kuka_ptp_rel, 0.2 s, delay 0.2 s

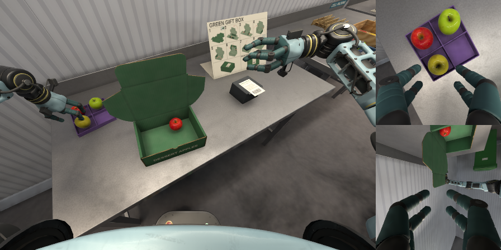R joints 73 53 -58 70 -31 81 16, 550 -190 330, 0 98 -21, -100 0 1, 30, tips 19 -24 131, 19 23 131, -19 23 131, -19 -23 131. L joints 111 78 -122 89 -89 66 -73, 506 486 105, 24 3 -97, 11 -99 0, 63, tips 18 40 131, 19 -40 131, -19 -40 131, -19 40 131. Torso joints 671. Base. Head 0 54. Camera 127 1 561, 58 0 -81, 0 -100 0

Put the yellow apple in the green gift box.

R: GRIP(30.7)
L: PTP_REL {A1 -4.88, A2 -3.30, A3 -0.56, A4 -3.96, A5 1.54, A6 -5.16, A7 -0.77}
L: GRIP(54.2)
L: SET_thumb({thumb_x 0.0, thumb_y -4.1, thumb_z 0.0})
L: SET_index({index_x 0.0, index_y 6.0, index_z 0.0})
L: SET_middle({middle_x 0.0, middle_y 6.0, middle_z 0.0})
L: SET_ring({ring_x 0.0, ring_y -6.0, ring_z 0.0})
